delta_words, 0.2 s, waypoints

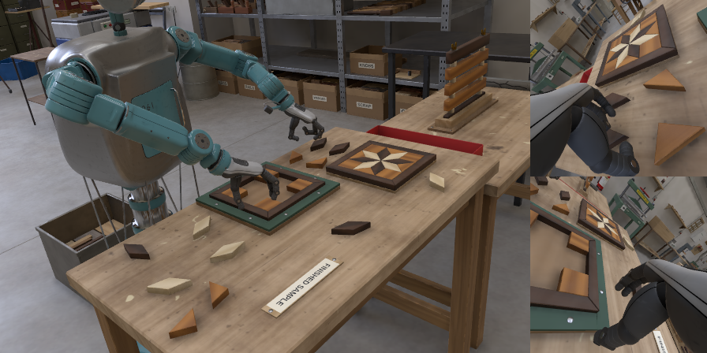R -91 597 1108, 14 99 3, 96 -14 25, 70, tips 15 5 124, 21 89 126, 5 89 126. L 68 642 1569, 0 100 0, -98 0 17, 30, tips 16 -16 107, 16 -78 107, 6 -44 74. Base. Camera 687, -5 43 90, 99 12 0

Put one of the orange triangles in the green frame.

R left 28 down 1 near 58 cw 9 tipleft 2 close 1t500500500i500500500m500500500 L right 0 tipaway 0 close 1t500500500i501501500m500500500 B500500500
